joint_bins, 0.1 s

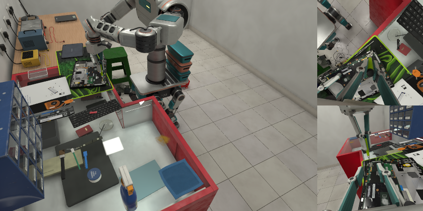R joints 49 26 -66 99 -96 38 -55, 521 111 898, 10 95 -30, 99 -10 3, 42. L joints 95 45 -92 106 126 -108 40, 530 243 926, 0 0 -100, 83 56 0, 13. Torso joints 268. Camera 670 1339 1595, -33 -65 -68, -90 43 3

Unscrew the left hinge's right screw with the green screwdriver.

128 128 128 128 128 128 128 74 123 128 135 128 129 122 88 1 128
